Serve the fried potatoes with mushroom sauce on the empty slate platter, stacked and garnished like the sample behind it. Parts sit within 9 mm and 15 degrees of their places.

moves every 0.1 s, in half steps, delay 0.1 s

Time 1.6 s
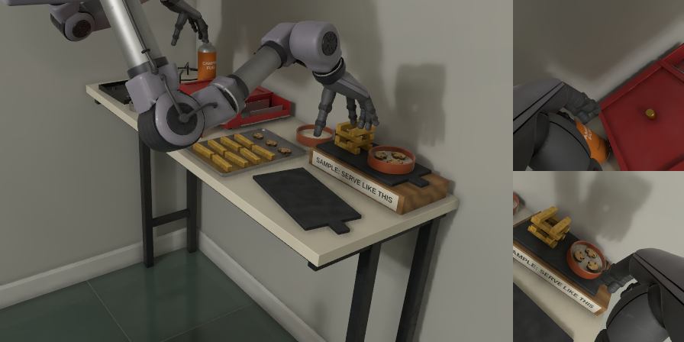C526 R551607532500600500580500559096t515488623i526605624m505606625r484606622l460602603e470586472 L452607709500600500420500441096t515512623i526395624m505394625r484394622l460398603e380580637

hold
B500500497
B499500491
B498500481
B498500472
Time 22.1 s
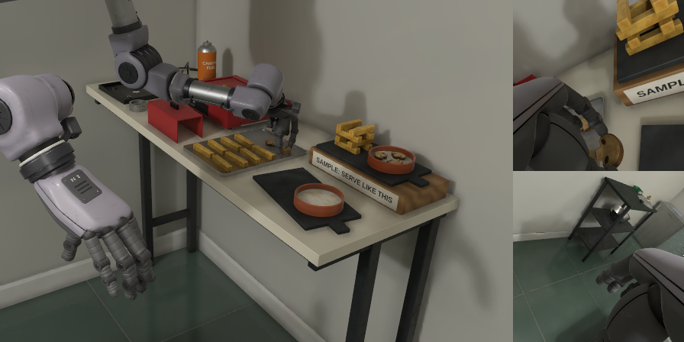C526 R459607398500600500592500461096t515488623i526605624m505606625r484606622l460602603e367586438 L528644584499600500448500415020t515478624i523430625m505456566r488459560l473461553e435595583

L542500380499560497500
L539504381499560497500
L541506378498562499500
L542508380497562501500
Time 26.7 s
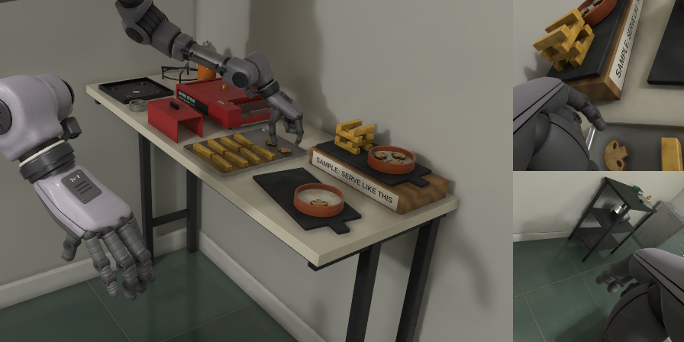C526 R459607398500600500592500461096t515488623i526605624m505606625r484606622l460602603e367586438 L530652615500600500403500524031t515485624i523422625m505457574r489460566l473462559e429579633

L500528500500504500500t500497500i500503500
L500522500t500494500i499505500m500500497r500500498l500500498
L500512500t500498500i500502500m500500501r500500501l500500501
L500504500t500496500i500504500m500500501r500500501l500500501
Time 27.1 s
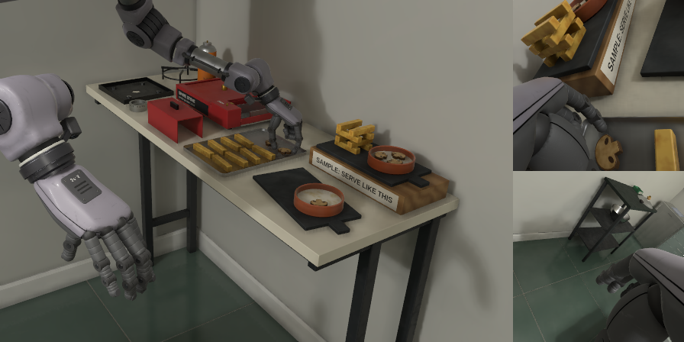C526 R459607398500600500592500461096t515488623i526605624m505606625r484606622l460602603e367586438 L530657615500600500404500527026t515482624i523425625m505457573r489460565l473462559e430581630

Lt500496500i499504500
hold
Lt500499500i500501500
Lt501495499i500503499m500500499r500500499l500500499
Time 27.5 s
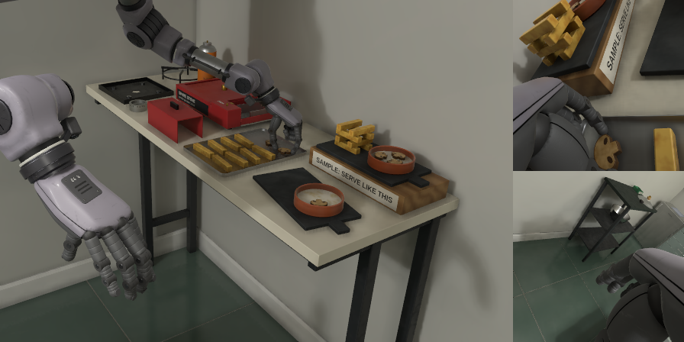C526 R459607398500600500592500461096t515488623i526605624m505606625r484606622l460602603e367586438 L530657615500600500404500527023t515481625i523428626m505457574r489460566l473462559e431581629

Lt501493499i500505499m500500497r500500497l500500497
L501498498
L504480486500504500500m500500497r500500497l500500497
L511458466500508500500t500496499m500500497r500500497
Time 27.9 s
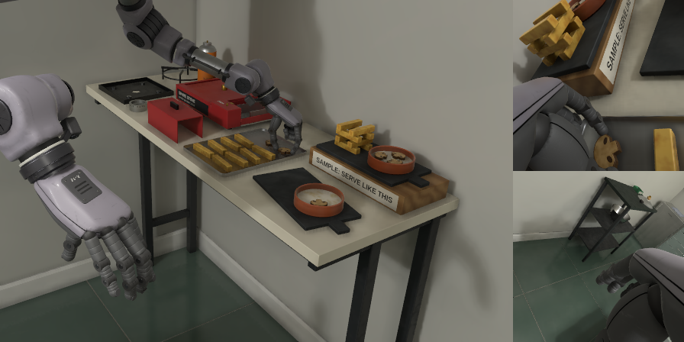C526 R459607398500600500592500461096t515488623i526605624m505606625r484606622l460602603e367586438 L530657615500600500404500527021t515479624i523429625m505457572r489460564l473462557e431581629

L524452429500518500500m500500497l500499498
L533460394500528500500r500499498
L538468374500532500500i500503500
L540472369500534500500
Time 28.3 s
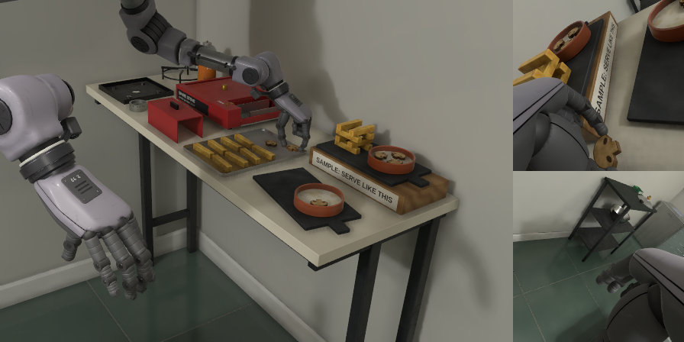C526 R459607398500600500592500461096t515488623i526605624m505606625r484606622l460602603e367586438 L535647598500600501409500542021t515479624i523430625m505456568r489459560l473462554e434583625

L539480372499532502500
L539488371499532502500t501496500i500505499
L539494371498532499500
L542500370498534499500
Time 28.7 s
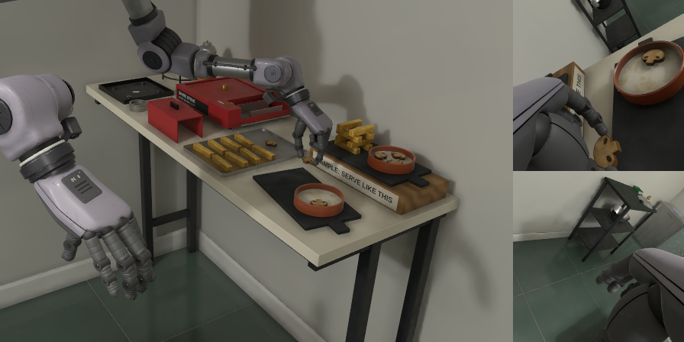C526 R459607398500600500592500461096t515488623i526605624m505606625r484606622l460602603e367586438 L544644569500600500422500562021t515478624i523430626m505457568r488459560l473461554e445589603

L540508373500534500500
L536514382500530500500
L523528420500520500500
L512536459500510500500
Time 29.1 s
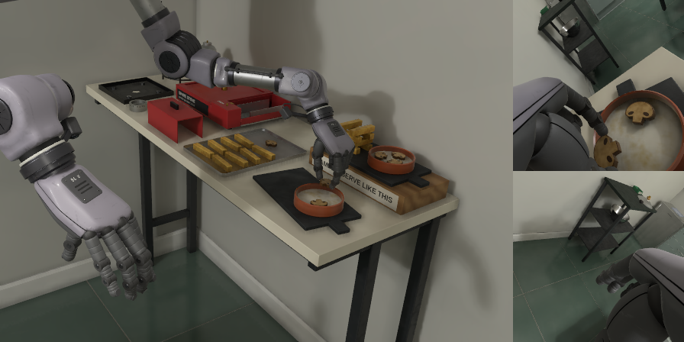C526 R459607398500600500592500461096t515488623i526605624m505606625r484606622l460602603e367586438 L552646543500600500438500579020t515478624i523430625m505457568r488459560l473461554e459585579

L502532486t501495499
L501516498t501494499i500505499m500500499
Lt501495499
L502502501
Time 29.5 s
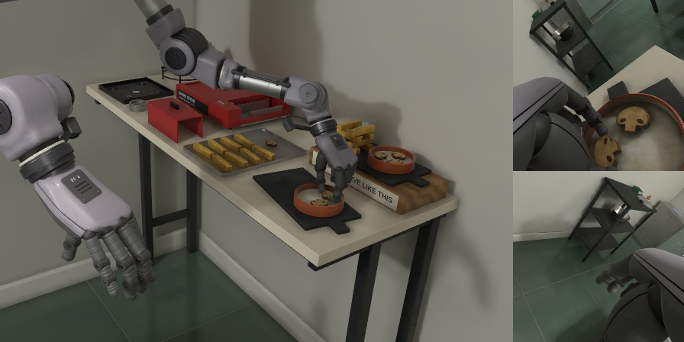C526 R459607398500600500592500461096t515488623i526605624m505606625r484606622l460602603e367586438 L552652540500600500441500581020t515478624i523430625m505456568r488459560l473461554e464582573

hold
Li500504500
hold
hold
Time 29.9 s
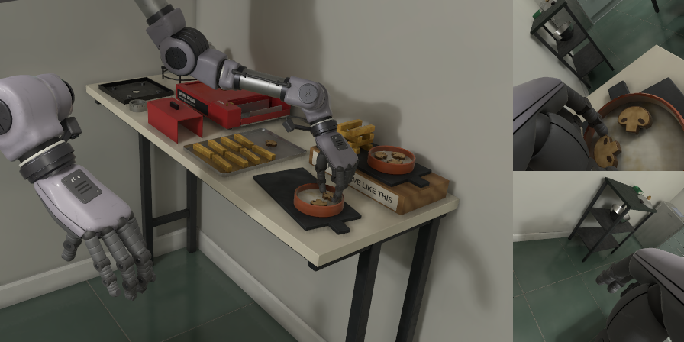C526 R459607398500600500592500461096t515488623i526605624m505606625r484606622l460602603e367586438 L553652540500600500441500580020t515478624i523430626m505457567r488459560l473461554e464582573

Lt500498500i500502500
Lt500499500i500500499
Lt500501500i500499500
hold
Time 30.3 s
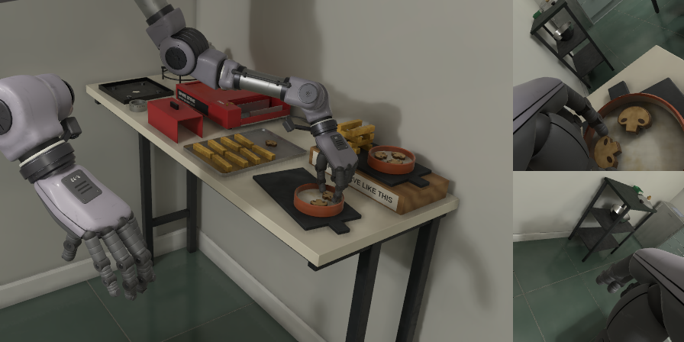C526 R459607398500600500592500461096t515488623i526605624m505606625r484606622l460602603e367586438 L553652540500600500441500580021t515479624i523430625m505457567r488459560l473461554e464582573

Lt500501500i500499500
L499498502t500501500i500498500
L499492502t501505500i501493500
L500482500t501506500i501493500m500500503r500501503l500501502
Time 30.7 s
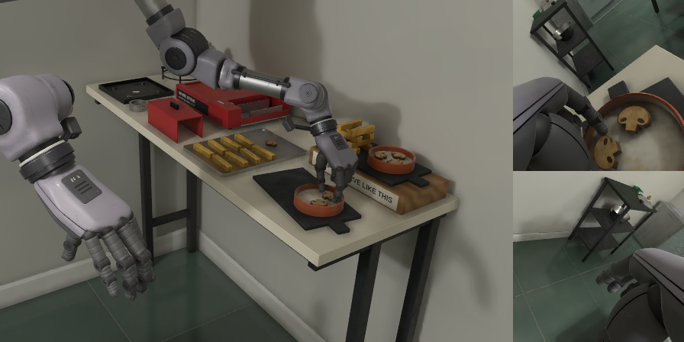C526 R459607398500600500592500461096t515488623i526605624m505606625r484606622l460602603e367586438 L552651540500600500441500580024t515481624i523428626m505457567r488459560l473461554e464582574

L498460504t500504500m500500505r500501504l500501504
L493446519500498500500m500500505r500501504
L479456561500494500500m500500504r500500503l500500503
L462476602500492500500
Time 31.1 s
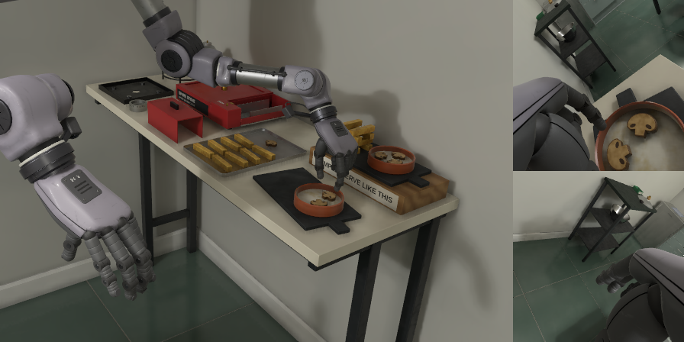C526 R459607398500600500592500461096t515488623i526605624m505606625r484606622l460602603e367586438 L552642543500600500439500580032t515485624i523421626m505457573r489460564l473462558e461584576

L451490625500492500500i500501500
L452496630500492500500
L454502629499490502500
L453508626499490502500
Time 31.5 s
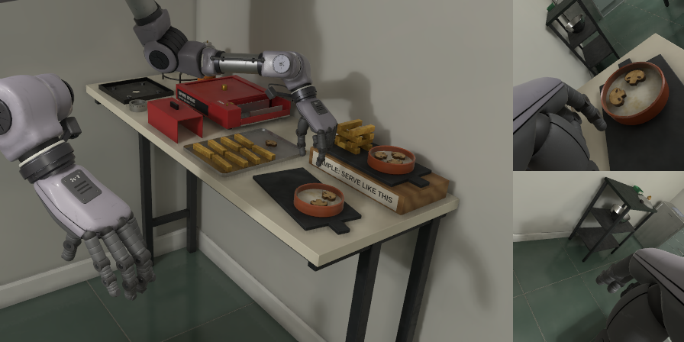C526 R459607398500600500592500461096t515488623i526605624m505606625r484606622l460602603e367586438 L542640569501600500434500576031t515486624i523422626m505457574r489460566l473462559e450588600

L453512626500490500500
L454516624500492500500
L454520624499492502500
L454524624499490502500
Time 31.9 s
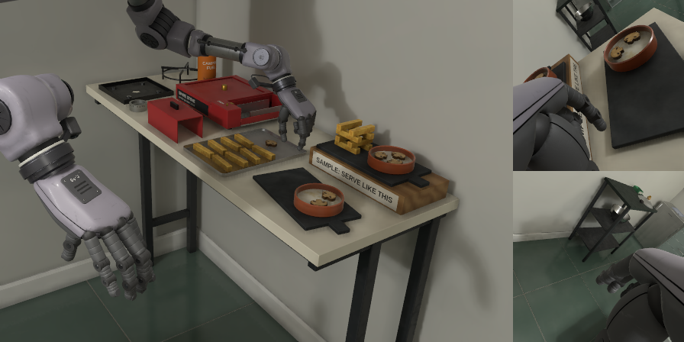C526 R459607398500600500592500461096t515488623i526605624m505606625r484606622l460602603e367586438 L532643597500600500429500571031t515486624i523422626m505457574r489460566l473462559e439580627

L456528621500490500500
L458530615500492500500
L466528592500492500500
L478524563
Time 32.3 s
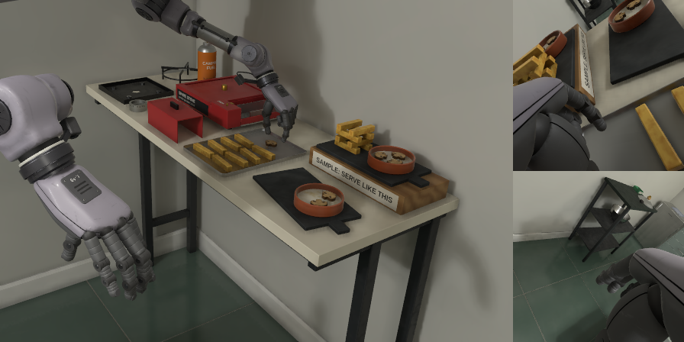C526 R459607398500600500592500461096t515488623i526605624m505606625r484606622l460602603e367586438 L523649622500600500425500566031t515486624i523422626m505457574r489460566l473462559e434566645

L488516532500498500500
hold
hold
hold
hold
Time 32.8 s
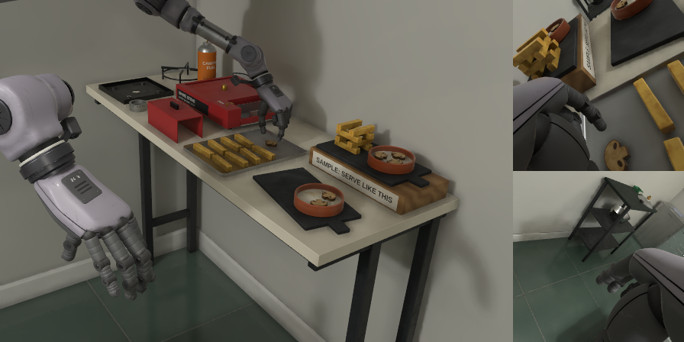C526 R459607398500600500592500461096t515488623i526605624m505606625r484606622l460602603e367586438 L521652628500600500424500565031t515486624i523422626m505457574r489460566l473462559e433563648

L501514498
L501526498t500498500i500502500
L499528497t501497500i500503500
L500522500t501494500i500505500m500500497r500500498l500500498
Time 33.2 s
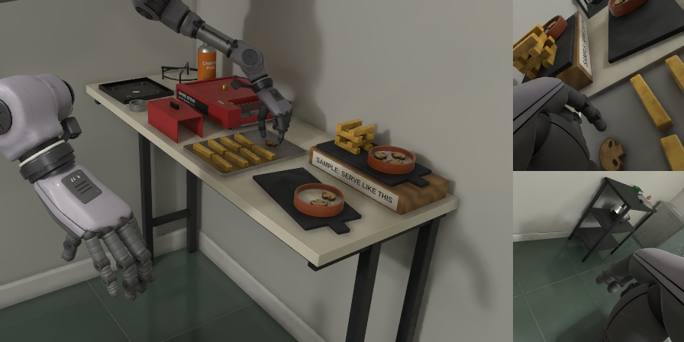C526 R459607398500600500592500461096t515488623i526605624m505606625r484606622l460602603e367586438 L521655628500600500424500565030t515485624i523423626m505457574r489460566l473462559e433565646

Lt500498500i500502500m500499500r500500501l500500501
L499504502t500496500i500504500m500500501r500500501l500500501
Lt500496500i500505500
hold
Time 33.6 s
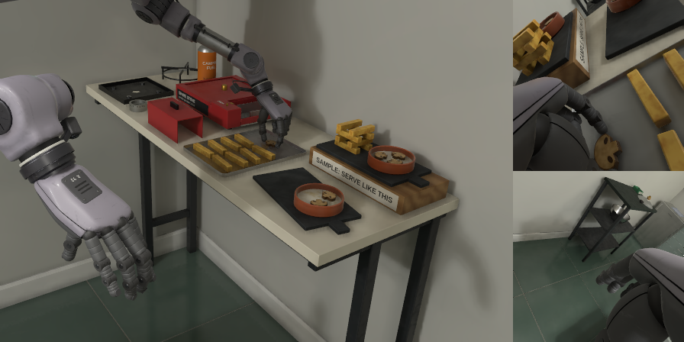C526 R459607398500600500592500461096t515488623i526605624m505606625r484606622l460602603e367586438 L521657628500600500424500565024t515481624i523427626m505456574r489460566l473462560e434567644

Lt500499500i500501500
Lt500495499i500505499m500500499r500500499l500500499
Li499506499m500500497r500500497l500500497
L501498498500498500500t500494499i499507499
L508480488500492500500m500500497r500500497l500500497
